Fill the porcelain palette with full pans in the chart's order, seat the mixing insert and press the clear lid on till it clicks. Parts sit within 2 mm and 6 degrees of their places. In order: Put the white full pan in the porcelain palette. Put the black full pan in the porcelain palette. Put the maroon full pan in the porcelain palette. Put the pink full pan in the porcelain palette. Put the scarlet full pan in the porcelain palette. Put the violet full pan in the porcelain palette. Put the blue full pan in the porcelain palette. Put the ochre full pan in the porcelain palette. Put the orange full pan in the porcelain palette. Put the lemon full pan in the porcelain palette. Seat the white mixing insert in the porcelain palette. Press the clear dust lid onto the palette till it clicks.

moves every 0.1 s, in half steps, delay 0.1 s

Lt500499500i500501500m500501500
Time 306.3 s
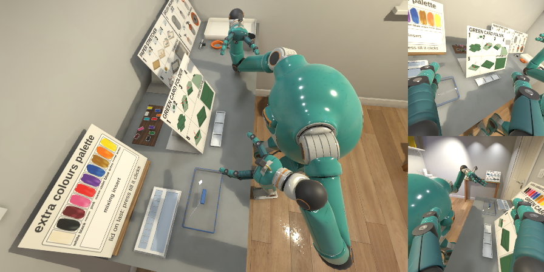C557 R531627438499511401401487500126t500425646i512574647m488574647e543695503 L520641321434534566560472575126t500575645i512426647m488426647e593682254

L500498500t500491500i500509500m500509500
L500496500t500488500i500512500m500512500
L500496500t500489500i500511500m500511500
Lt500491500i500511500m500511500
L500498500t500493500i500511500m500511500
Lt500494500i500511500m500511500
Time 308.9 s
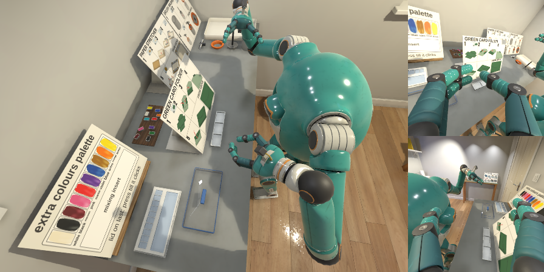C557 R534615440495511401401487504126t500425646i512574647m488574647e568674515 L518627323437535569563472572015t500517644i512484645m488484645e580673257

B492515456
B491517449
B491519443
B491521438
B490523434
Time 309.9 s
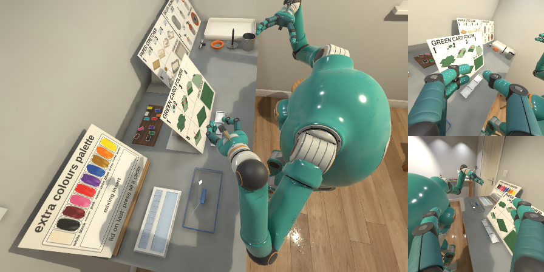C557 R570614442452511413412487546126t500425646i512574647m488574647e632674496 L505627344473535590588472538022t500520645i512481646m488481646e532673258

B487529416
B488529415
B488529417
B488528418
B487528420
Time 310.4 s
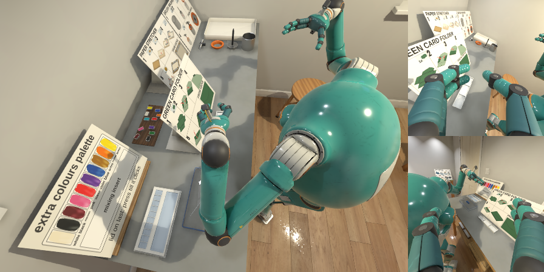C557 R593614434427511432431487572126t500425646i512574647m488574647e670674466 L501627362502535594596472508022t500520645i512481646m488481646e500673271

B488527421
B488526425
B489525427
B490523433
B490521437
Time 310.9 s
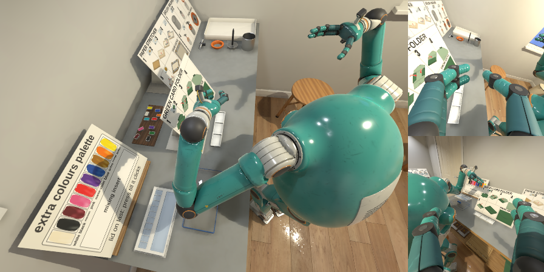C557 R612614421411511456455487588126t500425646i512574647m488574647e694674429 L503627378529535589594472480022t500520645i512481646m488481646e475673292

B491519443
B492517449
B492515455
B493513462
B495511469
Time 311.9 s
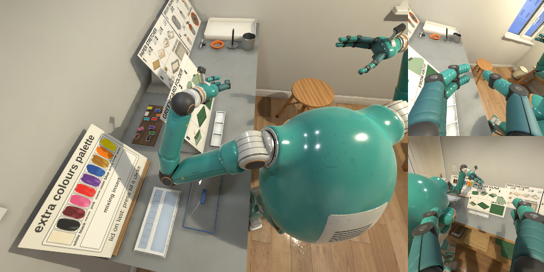C557 R626614403402511483482487598126t500425646i512574647m488574647e707674387 L509627393553535577584472454022t500520645i512481646m488481646e458673318

hold
hold
hold
hold
L502500499499500498500
L504498499497500493500
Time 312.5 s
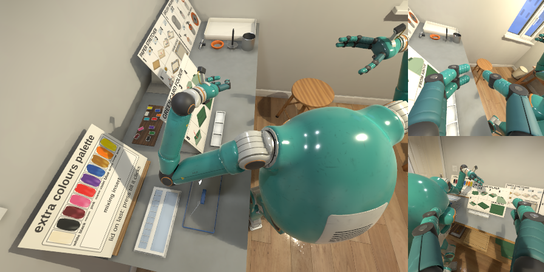C557 R626614403402511483482487597126t500425646i512574647m488574647e707674388 L509627393553535577584472454022t500520645i512481646m488481646e458673318

L509494495494502483500e501500491
L512490491490502474500e501500485
L515484490486504465500e502500482
L518480487483504455500e503502480
L520474484477504447500e503502475
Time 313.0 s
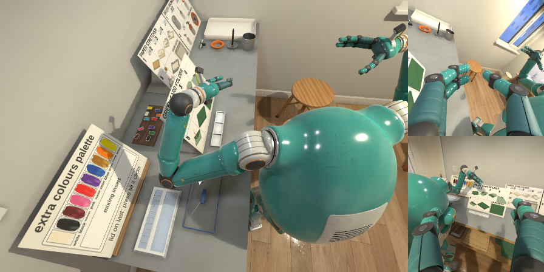C557 R626614403402511483482487597126t500425646i512574647m488574647e707674387 L512624391562528573574450456022t500520645i512481646m488481646e459673316

L516468481474506437500e506502470
L512458480469506430500e504500466
L504452481464508422500e505498464
L495442482459508415500e507496461
L482436486454510408500e508496459
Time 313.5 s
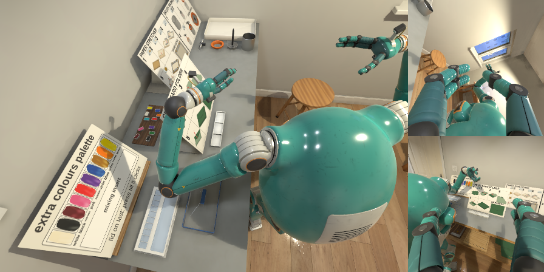C557 R626614403402511483482487597126t500425646i512574647m488574647e707674388 L516613386576503565524406476022t500520645i512481646m488481646e460673307

L468434489451512401500e511496455
L450434493447514396500e511494455
L433434498446516392500e511490455
L414438505446516388500e512488453
L397450511449518383500e513486450
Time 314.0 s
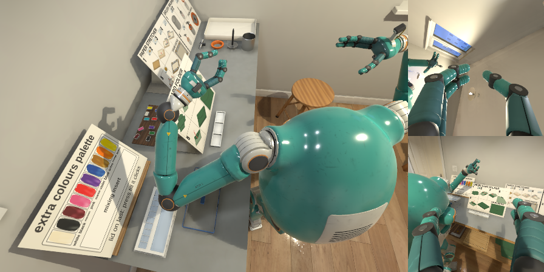C557 R626614403402511483482487597126t500425646i512574647m488574647e707674387 L503594384567462564436427524022t500520645i512481646m488481646e462671295

L382464515451518377500e514484452
L368482518452518375500e514482454
L361500517459518375500
L358520514465516374500
L356540510469512375500
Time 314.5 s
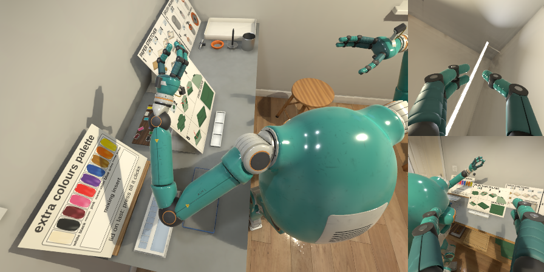C557 R626614403402511483482487597126t500425646i512574647m488574647e707674387 L468588389519442579422540548022t500520645i512481646m488481646e465665282

L362558503474508377500
L371574498481502379500
L384584489485498384500e514476469
L399590481490494390500e513466467
L413594473493488398500e513466467
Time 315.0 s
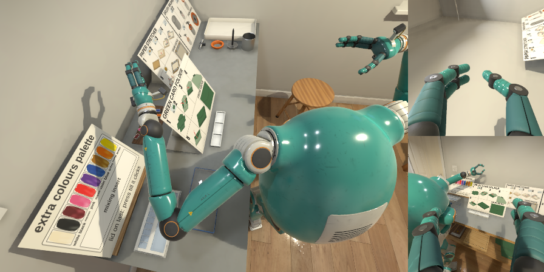C557 R626615403402511483482487598126t500425646i512574647m488574647e707674387 L431607389468468589509593537022t500520645i512481646m488481646e469658272

L428594470495486403500e511468472
L442592466496484412500e511472479
L457580465499482423500e509478484
L467576465498480434500e509480484
L476564466498482445500e508480486
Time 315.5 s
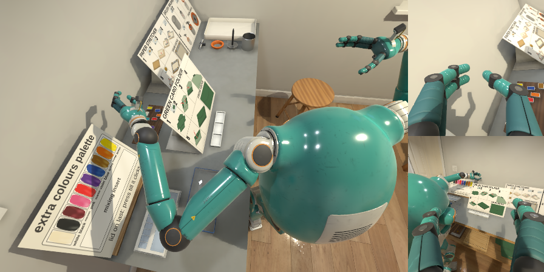C557 R626614403402511483482487597126t500425646i512574647m488574647e707674388 L414632380445508583570559540022t500520645i512481646m488481646e472650265

L484554470499484453500e506482489
L488542475498486462500e503482492
L493530481498490473500e502486495
L496518489500494483500e501492497
L499508496500496494500e500498500
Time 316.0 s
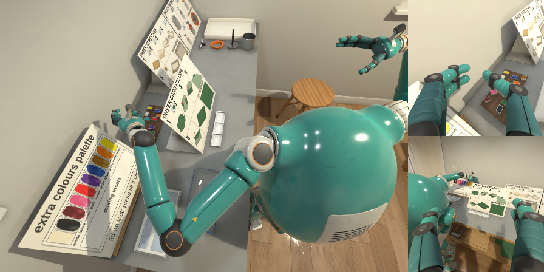C557 R626615403402511483482487598126t500425646i512574647m488574647e707674388 L410645373442529576581532549022t500520645i512481646m488481646e474646262

hold
hold
hold
hold
L499502503499504498500
L495502508497508497500
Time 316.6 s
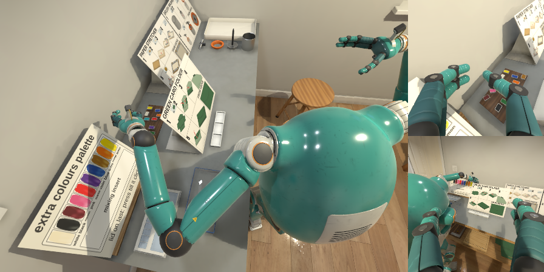C557 R626614403402511483482487597126t500425646i512574647m488574647e707674388 L410645373442530575581531550022t500520645i512481646m488481646e474646262

L492504518497514497500
L492504531497520497500
L491506550494524496500
L493510571493528494500e453480556
L495526588492532490500e445504575
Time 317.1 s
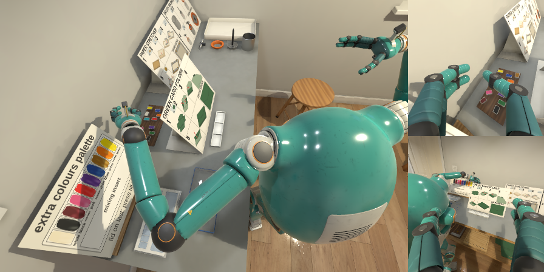C557 R626614403402511483482487597126t500425646i512574647m488574647e707674388 L409646380454534582588530537022t500520645i512481646m488481646e469636266

L496544591488534492500
L495564583485534493500
L496578574481534494500
L496584568480532497500
L494586562480532499500
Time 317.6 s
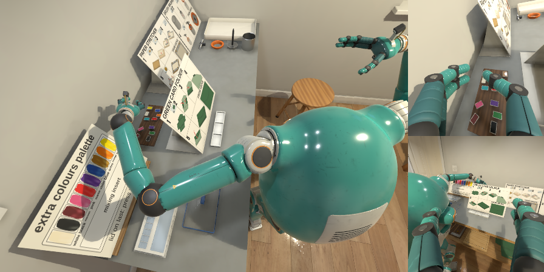C557 R626615403402511483482487598126t500425646i512574647m488574647e707674387 L408660403483547586597525505022t500520645i512481646m488481646e456639288

L493580554481528501500
L494574547482526503500
L496570545482524503500
L495570543484522504500
L496568540486520503500
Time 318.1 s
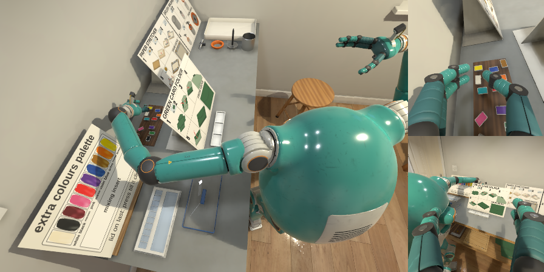C557 R626614403402511483482487597126t500425646i512574647m488574647e707674387 L406681417504562578594524476022t500520645i512481646m488481646e450644312

L498558533489518504500
L499544526491512504500
L501530515494506502500
L502518506
L499506503499502503500
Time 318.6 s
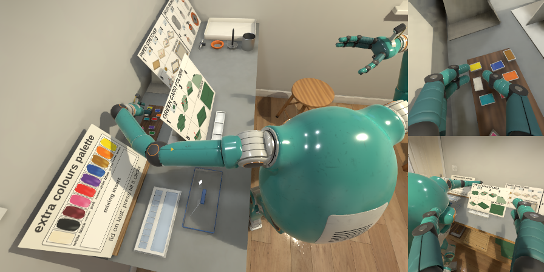C557 R626614403402511483482487597126t500425646i512574647m488574647e707674387 L406695424513569571589524461022t500520645i512481646m488481646e451652329

hold
L500500500500500500500
hold
hold
L496516495500496500500
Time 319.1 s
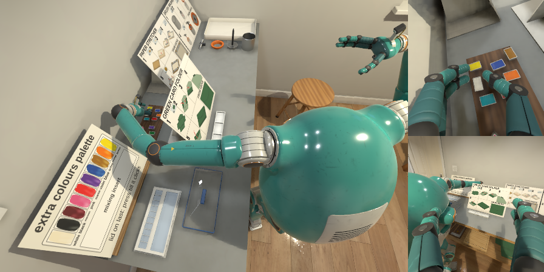C557 R626614403402511483482487597126t500425646i512574647m488574647e707674387 L406696424513570570588524460022t500520645i512481646m488481646e451652330

L495532491500494500500
L495534493500494500500
L497522499500496500500
L500516500
L502510499e499498496
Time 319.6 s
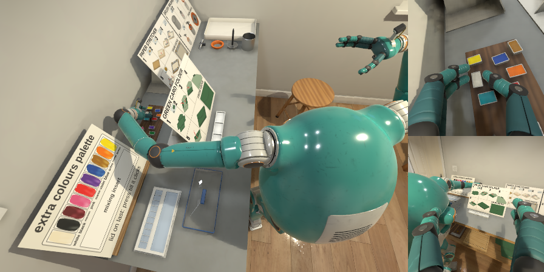C557 R626614403402511483482487597126t500425646i512574647m488574647e707674387 L405702423510570571590524464022t500520645i512481646m488481646e452655329

hold
L500500500
hold
Lt500496500i500504500m500504500
Lt500495500
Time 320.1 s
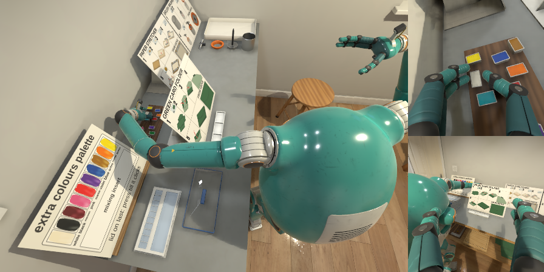C557 R626614403402511483482487597126t500425646i512574647m488574647e707674388 L405704423510570571590524464022t500520645i512481646m488481646e452655329

Lt500495500i500505500m500505500
Lt500496500i500505500m500505500
Lt500497499i500502499m500502499
Lt500495497i500503498m500504498
Lt500492496i500504498m500506497
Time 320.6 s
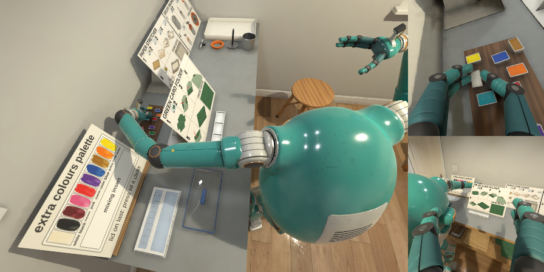C557 R626614403402511483482487597126t500425646i512574647m488574647e707674388 L405704423510570571590524464013t500516646i512487646m488484647e452655329

Lt500493497i500503499
Li500503499m500508497
hold
Lt500495499i500501500
hold
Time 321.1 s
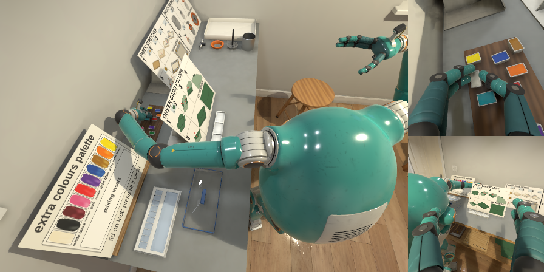C557 R626614403402511483482487597126t500425646i512574647m488574647e707674388 L405704423510570571590524464009t500513644i512491644m488484646e452655329

L500494500
L499484496500498500500
L499468487500496500500
L501454476500496500500t500494498i500501500m500509497
L501440459500492500500
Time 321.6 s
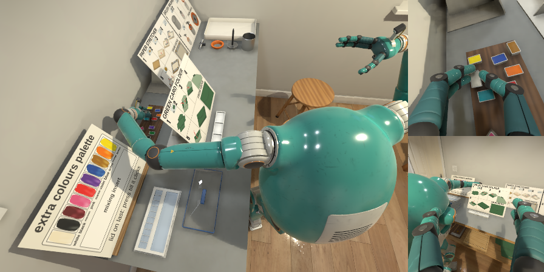C557 R626614403402511483482487597126t500425646i512574647m488574647e707674388 L405699421508570571591524465009t500514645i512491644m488484646e451653326

L502430448500490500500
L505426440500488500500e499446425
L506426438500488500500e509470422
L505426430500484500500e512486420
L504424421500482500500
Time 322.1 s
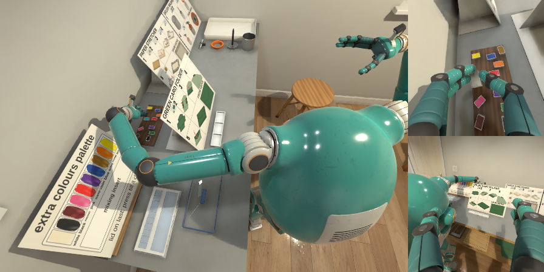C557 R626614403402511483482487597126t500425646i512574647m488574647e707675388 L406680407501570572594525475008t500513645i512492644m488484646e451640307

L507424416500482500500
L507426412500480500500
L506430410498480501500
L508436409498480501500
L509440407499478498500
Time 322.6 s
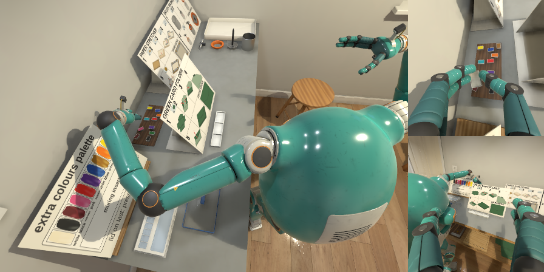C557 R626614403402511483482487597126t500425646i512574647m488574647e707674388 L408660384488570570596525492008t500513645i512492644m488484646e457638285

L510444404499476498500
L511450400500476500500e543498434
L513454399500474500500e548496435
L514460396500474500500e551498438
L513466394500474500500
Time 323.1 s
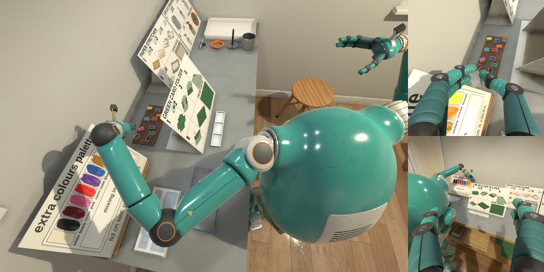C557 R626614403402511483482487597126t500425646i512574647m488574647e707675388 L411646357472570566596525514008t500513645i512492644m488484646e468638267

L515474394498472501500
L517480393498470501500
L517490393499470498500e555532460
L517498393499470498500e554542467
L517508393500470500500e565530462
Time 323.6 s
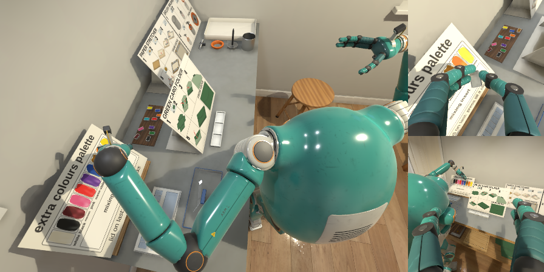C557 R626615403402511483482487598126t500425646i512574647m488574647e707674388 L415640328455570556588525539008t500513645i512492644m488484646e484641252

L518516395498470501500m500510497e573522461
L520528396498468501500
L520538402500468500500
L520546407500470500500
L519556409499472498500
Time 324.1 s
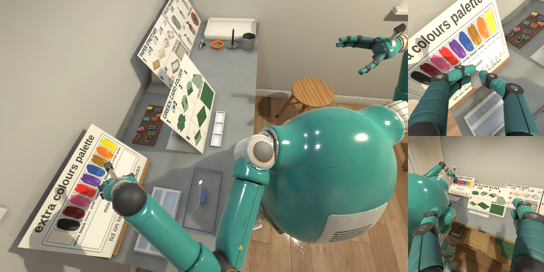C557 R626614403402511483482487597126t500425646i512574647m488574647e707674388 L419647299440569540573526563008t500513645i512492644m488484647e504649243

L518564414497472499500
L519570420498472501500
L519578426500472500500
L519584431500474500500
L518588440498478501500
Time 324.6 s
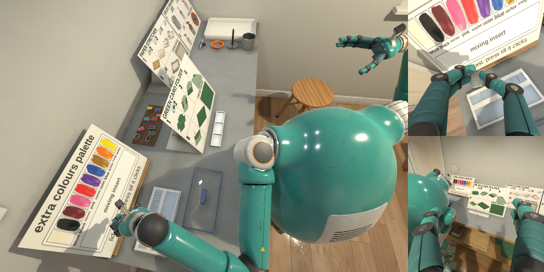C557 R626614403402511483482487597126t500425646i512574647m488574647e707674388 L424667276432570523554526580008t500513645i512492644m488484647e524662242

L515592445498478501500
L513590455499480498500
L511582466499484498500
L508568476500490500500
L507552485500492500500
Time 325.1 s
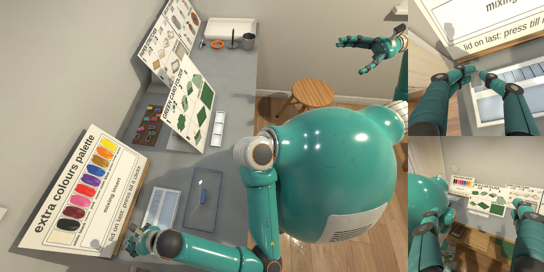C557 R626614403402511483482487597126t500425646i512574647m488574647e707674388 L427690264430570511540527588008t500513645i512492644m488484647e537676249

L503534490
L500522496
L502512499
hold
hold
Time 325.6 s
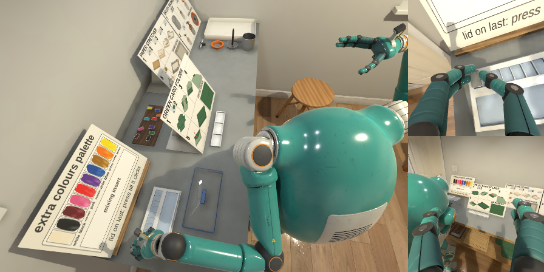C557 R626614403402511483482487597126t500425646i512574647m488574647e707674388 L428697262429570509537527589008t500513645i512492644m488484647e541680252

L497508497501498502500
L496518495501496504500
L497520497
L499516498
L499510498
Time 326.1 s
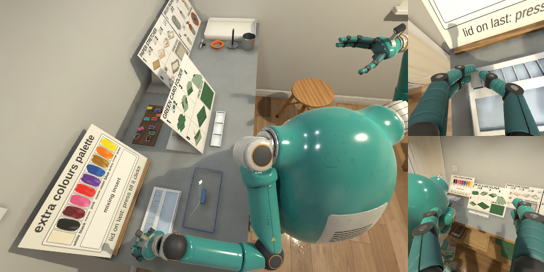C557 R626614403402511483482487597126t500425646i512574647m488574647e707674388 L428700261428569508535527590008t500513645i512492644m488484647e542682254

L500508500
L500508500
L500506500
L500504500
hold
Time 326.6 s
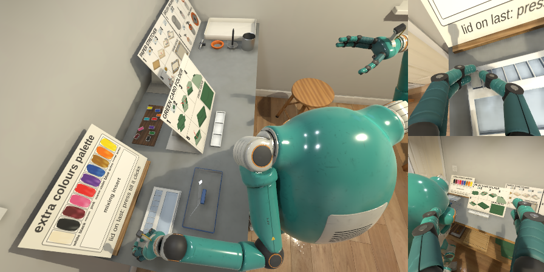C557 R626614403402511483482487597126t500425646i512574647m488574647e707674388 L428702261428569508535527590008t500513645i512492644m488484647e542683254

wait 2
Lm500511496
L502502499t500496499m500508497
Lt500499499m500503499
Lt500501500i500499500m500499500
Lt500502500i500498500m500498500
Lt500503500i500496500m500496500
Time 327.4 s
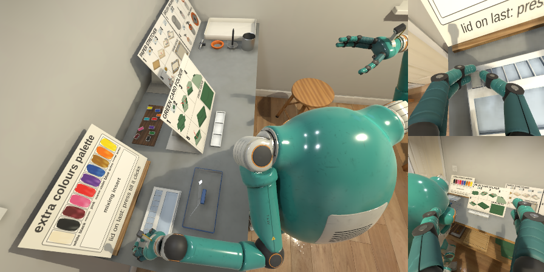C557 R626614403402511483482487597126t500425646i512574647m488574647e707674388 L428703261428569508535527590010t500515645i512492644m488484647e542683255

hold
Li500496500m500498500
Lt500502500i500495501m500501500
L500498500t500505500i500492502m500498500
L497488503500502500500t500508500i500489502m500495500
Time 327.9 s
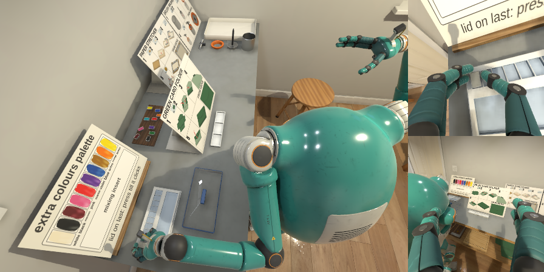C557 R626614403402511483482487597126t500425646i512574647m488574647e707674388 L428703261428569508535527590017t500518645i512487645m488480647e542683255

L494478507
L485468516501504502500i500494501
L477460530503506501500i500497500
L471454547504508499500i500498500
L467452564503508497500
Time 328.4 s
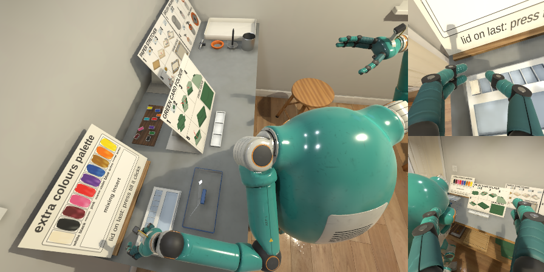C557 R626614403402511483482487597126t500425646i512574647m488574647e707674388 L425696265428568511538526589033t500526645i512476647m488476647e538681252

L469452580502510495500
L473454592504510494500
L478456598503510492500
L483458601503510492500
L489460600503510492500
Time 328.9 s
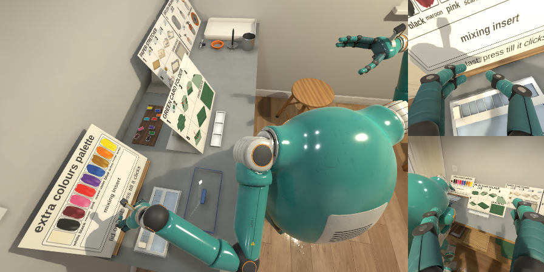C557 R626614403402511483482487597126t500425646i512574647m488574647e707674388 L417683287433571519547521586033t500526645i512475647m488475647e519675249

L494462601503508492500
L496462602501508491500
L497464604501510491500
L498468606501508491500
L499470605500506489500
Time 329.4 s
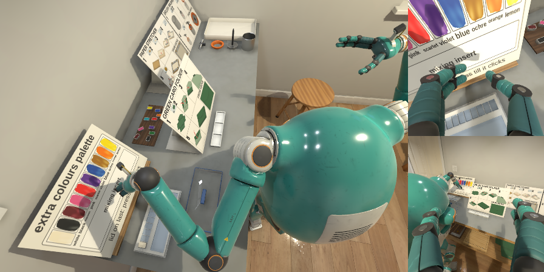C557 R626614403402511483482487597126t500425646i512574647m488574647e707674388 L416672318441576526556515581033t500526645i512475647m488475647e490666256

L499474605499506487500
L500480607499504487500
L501486609499500485500
L500494611497498482500
L498506608494492479500
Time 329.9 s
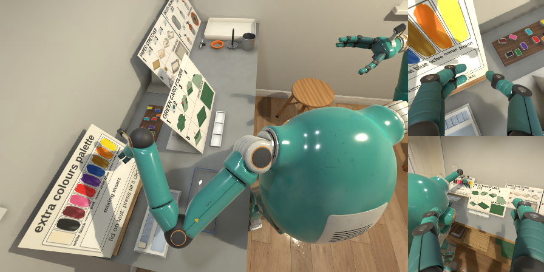C557 R626614403402511483482487597126t500425646i512574647m488574647e707674388 L416667344450583527560509580033t500526645i512475647m488475647e471658269

L498520606491486476500
L496534591489480472500e446446589
L496542572489478472500e462448574
L494550556492476473500
L494554545493474475500
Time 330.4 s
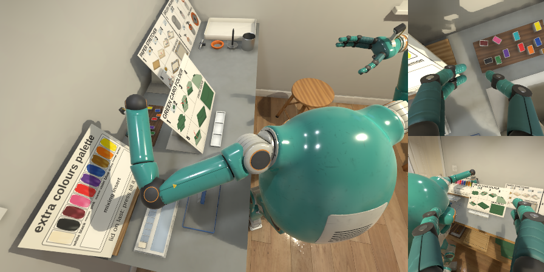C557 R626614403402511483482487597126t500425646i512574647m488574647e707674388 L416674370469594514549503587033t500526645i512475647m488475647e454643294

L495558536493474475500
L496558529493476475500
L495558521495476476500
L495554515497478480500e496498534
L497546510498482484500e497504527
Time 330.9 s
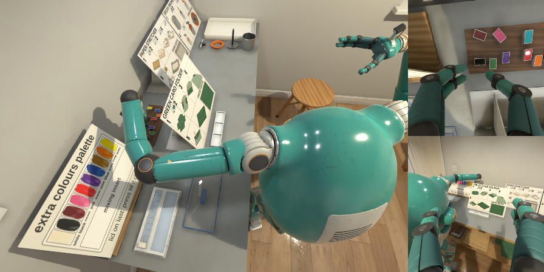C557 R626614403402511483482487598126t500425646i512574647m488574647e707674387 L415689379490599502527501596033t500526645i512475647m488475647e450637309

L498538505499488487500
L498526505500492494500
L500522500499496496500
L500510500
hold
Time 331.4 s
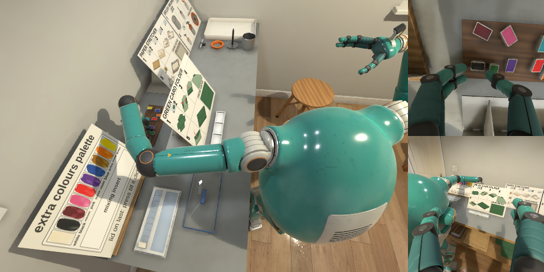C557 R626614403402511483482487597126t500425646i512574647m488574647e707674388 L414699380500600500516500599033t500526645i512475647m488475647e450640315

hold
L495502498t500502500i500499500m500498500
L490506497500502500500
L491514499
L496520500i500499500
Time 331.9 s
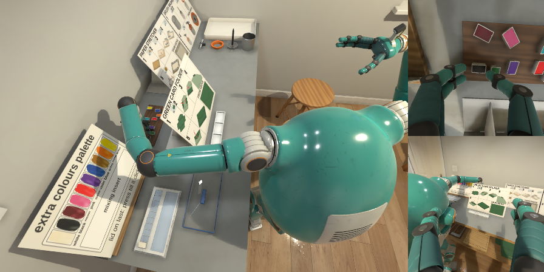C557 R626614403402511483482487597126t500425646i512574647m488574647e707674388 L413700380500600500517500599036t500527645i512474647m488474647e450640315

L500514500
L501506497
L499502492
L497502486
L497500482
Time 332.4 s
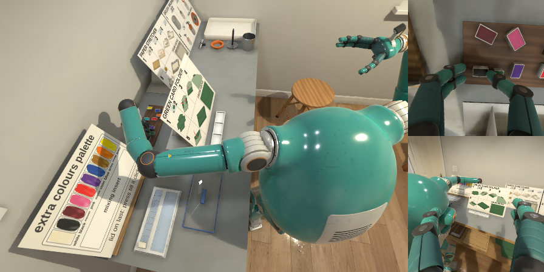C557 R626614403402511483482487597126t500425646i512574647m488574647e707674388 L413702379500600500517500598037t500528645i512474647m488473647e450642314

L497498482
L498492490
L500486500
L501488508
L501494508
